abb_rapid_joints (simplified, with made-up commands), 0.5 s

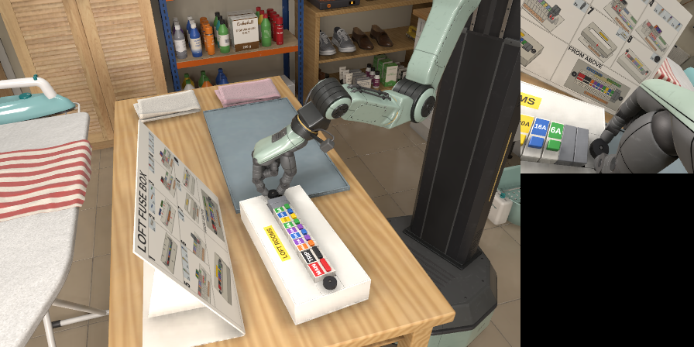R joints -3 21 96 -25 -86 37, 696 -41 81, 3 -2 -100, 77 -63 4, 6, tips 17 38 148, 22 74 150, 8 54 76, -13 52 67. Torso joints 686. Base. Camera 1196 627 735, -46 -66 -59, -80 60 -5
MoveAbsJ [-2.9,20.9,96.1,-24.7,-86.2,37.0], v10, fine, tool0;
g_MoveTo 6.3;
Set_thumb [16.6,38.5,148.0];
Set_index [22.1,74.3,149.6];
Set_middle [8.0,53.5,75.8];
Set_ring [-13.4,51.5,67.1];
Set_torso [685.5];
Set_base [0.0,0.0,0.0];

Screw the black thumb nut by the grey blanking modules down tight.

MoveAbsJ [-2.6,20.7,96.5,-23.2,-85.1,34.9], v20, fine, tool0;
g_MoveTo 9.4;
Set_thumb [15.9,35.6,147.3];
Set_index [20.6,77.1,149.1];
Set_middle [8.0,53.6,75.8];
Set_ring [-13.4,50.7,67.8];
